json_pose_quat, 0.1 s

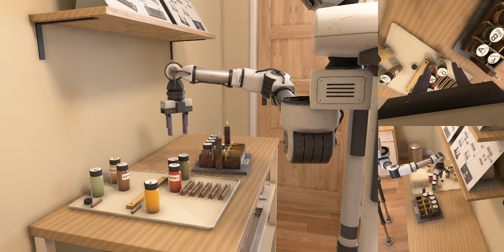R 699 -273 175, -1 1 -100, -67 -74 0, 52. Base. Camera 249 817 422, 34 -92 -19, -94 -34 -4
{"arm": {"position": [0.699, -0.273, 0.175], "rotation": [0.000, -0.934, 0.357, 0.006], "gripper": 0.052}, "base": [0.000, 0.000, 0.000]}

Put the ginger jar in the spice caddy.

{"arm": {"position": [0.745, -0.241, 0.171], "rotation": [0.001, -0.934, 0.357, 0.003]}}
